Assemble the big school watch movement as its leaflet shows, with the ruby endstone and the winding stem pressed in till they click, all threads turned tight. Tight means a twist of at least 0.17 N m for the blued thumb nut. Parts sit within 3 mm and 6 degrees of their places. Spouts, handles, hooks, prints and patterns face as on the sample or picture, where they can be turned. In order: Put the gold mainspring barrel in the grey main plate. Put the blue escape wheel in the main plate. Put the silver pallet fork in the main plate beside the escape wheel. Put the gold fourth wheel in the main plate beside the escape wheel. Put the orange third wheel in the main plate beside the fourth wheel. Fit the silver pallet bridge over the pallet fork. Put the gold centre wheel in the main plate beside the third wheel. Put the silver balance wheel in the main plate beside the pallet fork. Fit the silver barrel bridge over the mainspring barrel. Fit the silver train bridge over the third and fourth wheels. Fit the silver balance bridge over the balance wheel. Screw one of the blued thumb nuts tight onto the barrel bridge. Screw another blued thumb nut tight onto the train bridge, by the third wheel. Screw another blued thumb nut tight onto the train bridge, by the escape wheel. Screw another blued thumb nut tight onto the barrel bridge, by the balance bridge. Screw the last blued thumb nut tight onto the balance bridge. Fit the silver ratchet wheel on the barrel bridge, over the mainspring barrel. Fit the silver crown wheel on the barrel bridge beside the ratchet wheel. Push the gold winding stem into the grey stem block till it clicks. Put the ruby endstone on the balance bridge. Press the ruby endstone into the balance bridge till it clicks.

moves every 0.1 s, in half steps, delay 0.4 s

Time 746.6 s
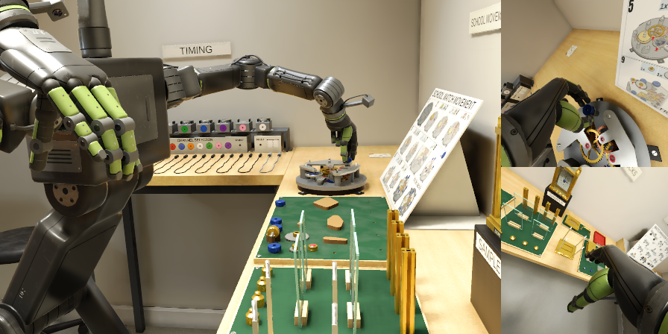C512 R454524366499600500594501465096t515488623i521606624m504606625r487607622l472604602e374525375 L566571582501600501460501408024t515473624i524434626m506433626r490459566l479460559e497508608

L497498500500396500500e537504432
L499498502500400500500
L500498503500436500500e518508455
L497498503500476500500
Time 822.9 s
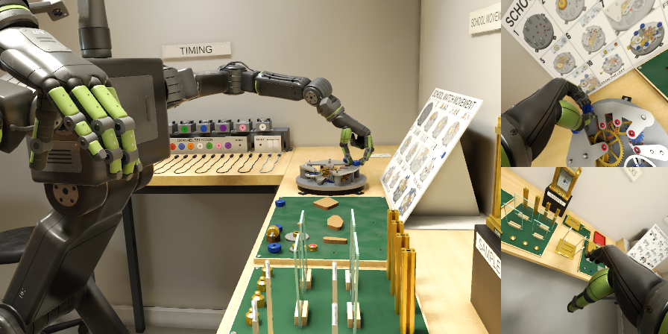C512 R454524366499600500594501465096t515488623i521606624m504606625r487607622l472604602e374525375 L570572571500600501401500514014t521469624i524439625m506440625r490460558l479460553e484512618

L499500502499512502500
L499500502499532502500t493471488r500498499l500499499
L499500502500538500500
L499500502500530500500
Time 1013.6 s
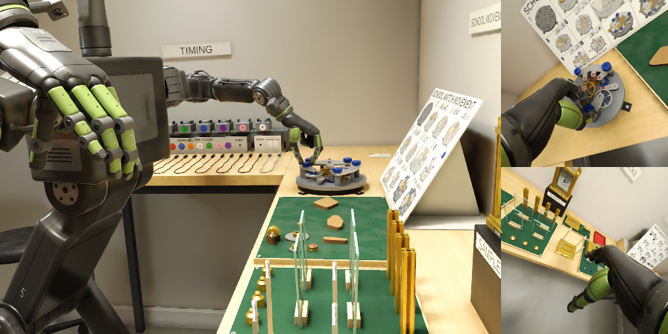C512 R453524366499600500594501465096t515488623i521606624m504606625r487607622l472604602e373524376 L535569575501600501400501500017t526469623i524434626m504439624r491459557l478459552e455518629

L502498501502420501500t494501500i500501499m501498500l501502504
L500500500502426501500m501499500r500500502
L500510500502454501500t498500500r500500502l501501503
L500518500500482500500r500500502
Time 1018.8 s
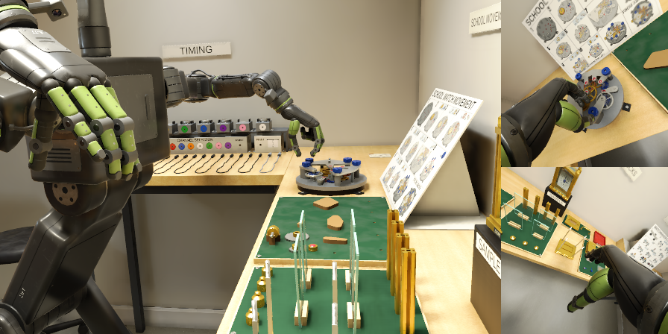C512 R453524366499600500594501465096t515488623i521606624m504606625r487607622l472604602e373524376 L535565575500600500401500514024t516473624i524433625m506434625r490460563l479461557e453518629

L520498475502470501500
L521498471500466500500
L521498471498462499500
L521498471500462500500
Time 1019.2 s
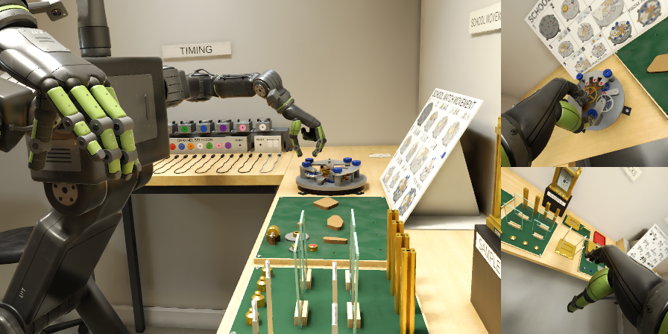C512 R453524366499600500594501465096t515488623i521606624m504606625r487607622l472604602e373524376 L536565573500600500400500506027t515474624i524432625m506432625r491460565l479460559e455518629

L523498472500462500500
L524496470500462500500
L522498469500462500500
L521500471500462500500
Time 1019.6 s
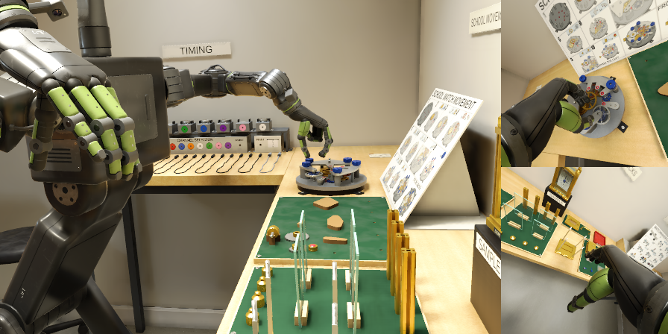C512 R454524366499600500594501465096t515488623i521606624m504606625r487607622l472604602e373524376 L541564567501600500402501480027t515474624i524432625m506432625r491460566l479460559e469515626

L521500471500462500500e563486454
L521500471500462500500e560484451
L520500472500464500500e557486446
L519502474500466500500
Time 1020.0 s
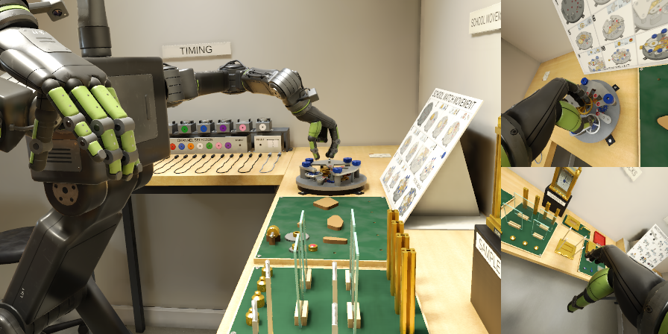C512 R454524366499600500594501465096t515488623i521606624m504606625r487607622l472604602e373524376 L547564560501600500414501450027t515474624i524432625m506432625r491460566l479460559e488512616

L518506478500470500500
L511516486500480500500
L505524494500490500500
L500526500
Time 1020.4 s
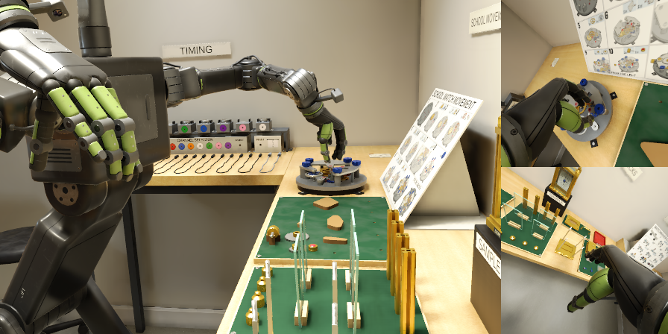C512 R454524366499600500594501465096t515488623i521606624m504606625r487607622l472604602e373524376 L551565553501600500430501428027t515474624i524432625m506432625r491460566l479460559e500509605

L499520502
L497510503
hold
hold
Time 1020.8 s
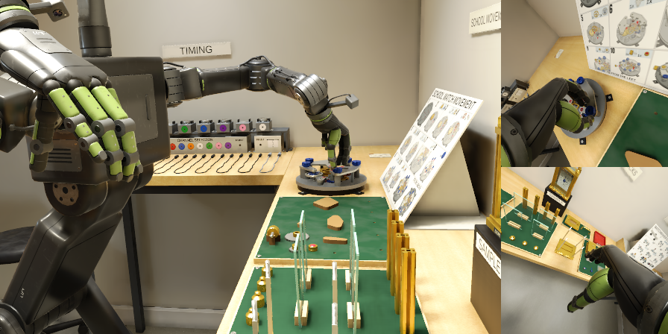C512 R454524366499600500594501465096t515488623i521606624m504606625r487607622l472604602e373524376 L553570551501600500438501422027t515474624i524432625m506432625r491460566l479460559e504510600

hold
hold
hold
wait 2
Lt500495500i500504500m500505500
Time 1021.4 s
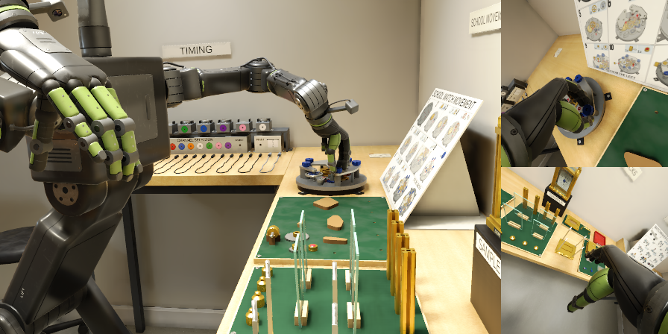C512 R454524366499600500594501465096t515488623i521606624m504606625r487607622l472604602e373524376 L553571551501600500438501422027t515474624i524432625m506432625r491460566l479460559e504511600

hold
Li500504500m500505500
L497498503500502500500t500501500i500505500m500505500
Lm500501500
L499500502500504500500t500499500i500501500
L497502500500514500500t501486496i499504498m500505497r500499499l500500499
L497502500500526500500t502476492i498510496m500511495r500500497l500500497
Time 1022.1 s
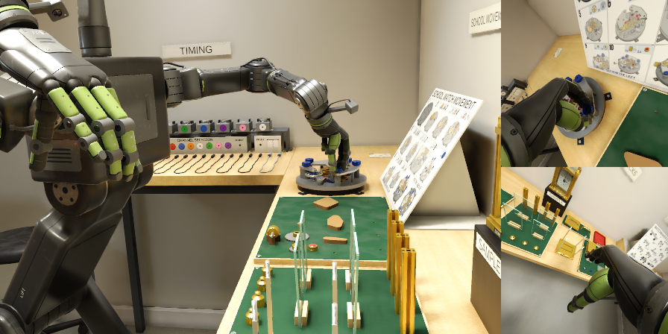C512 R454524366499600500594501465096t515488623i521606624m504606625r487607622l472604602e373524376 L553571551501600500437501422019t515471625i524437625m506437626r491460566l479460559e504511600

L499500502500550500500t502473490i498513495m499513494l501500497
L499500502500572500500r500500497
L499500502498582499500t500472489i498515495m500513494r500500497l501499498
L499500502498584499500t497472488i497516494l500500498
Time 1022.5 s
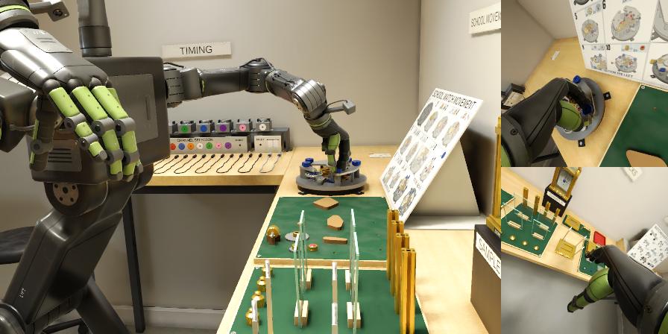C512 R454524366499600500594501465096t515488623i521606624m504606625r487607622l472604602e373524376 L553571551501600501432501427017t516470624i524438625m506438625r491460565l478460559e503511601

L500498500500582500500t493473489r500500497l500500498
L501498496500576500500t489474489m500510495l500500498
L501498493498548499500t490474489i498519493m500508496r499499497l500499498
L499496492498518499500
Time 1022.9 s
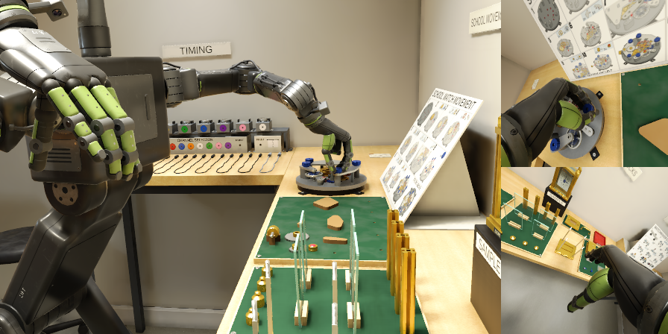C512 R453524366499600500594501465096t515488623i521606624m504606625r487607622l472604602e373524376 L552572552500600500404500471013t524467624i524437625m505441624r491460561l479460555e494512611

Lt488474488m501505497l500499498
Lt487474488r500499499
Lt495480493i497514495m501504498
Lt496493498i499505498m500502499l500500501
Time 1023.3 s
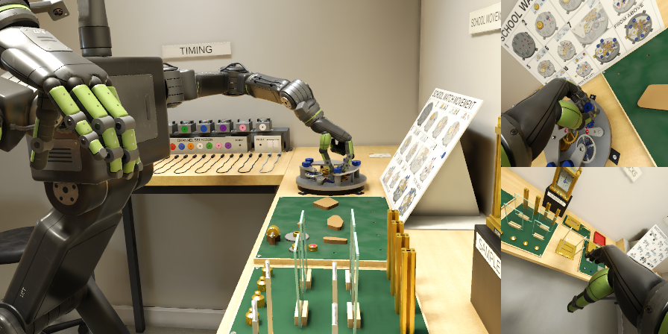C512 R454524366499600500594501465096t515488623i521606624m504606625r487607622l472604602e373524376 L553572552501600501401500514012t524467624i524436626m505444623r490460558l479459552e484513618

L499494492t500501500i500499500m500499500r500501501
L499492492t499503500i500497500m500497500
L499488492t499504500i500496500m500495500
L498482493
L498474496i500499500
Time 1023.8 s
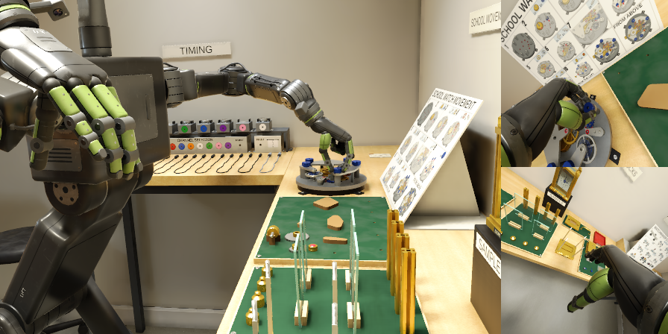C512 R454524366499600500594501465096t515488623i521606624m504606625r487607622l472604602e373524376 L553572552501600501401500514013t525468624i524435625m505444623r490459557l478459552e484513618

L499472502t499501500i500501500m500498500r500500501l500501501
L499474502t496501501m501496501r500500503
L499484502t494501501m501496502r500501504l501502503
Lt493501500i499501500m501496501l501502503
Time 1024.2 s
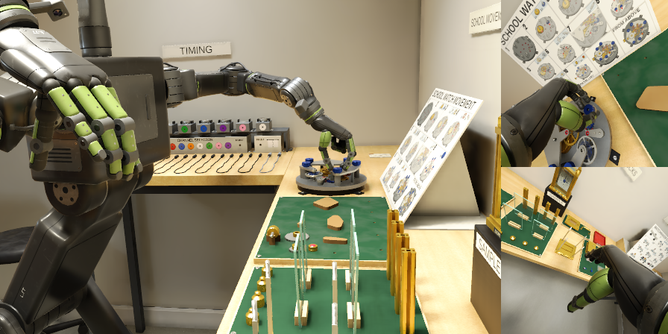C512 R454524366499600500594501465096t515488623i521606624m504606625r487607622l472604602e373524376 L553569551501600501401501515021t524472624i524431625m505439623r490460558l478459552e484513618

Lt495500500r500499504l501502503
Lr500499504l500500502
Lr500500502
Lt499504501i500494501m500503498r500501500l500499501
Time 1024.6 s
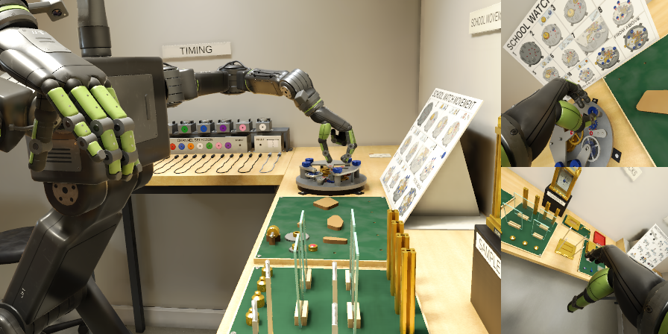C512 R454524366499600500594501465096t515488623i521606624m504606625r487607622l472604602e373524376 L553565551501600501401500514024t521473624i524432625m505436624r490460560l478460554e484512618

Lt499516502i498482502m499516486l500500501
Lt499529501i496470501m499521470r500500501l500500502
Lt500533498i493469497m501518459
Lt500524497i494480496m501507466
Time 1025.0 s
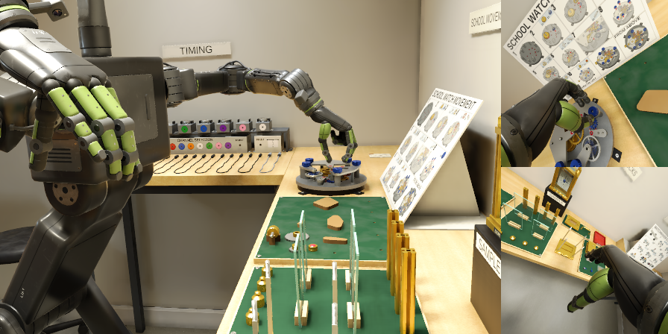C512 R454524366499600500594501465096t515488623i521606624m504606625r487607622l472604602e373524376 L553565551500600501401500514025t516473624i523433626m506434625r490460565l478461557e484513618

Lt500513497m501502483r500499501
Li498497499m500501494
Lm500500497
L497498497t500495501i499505501
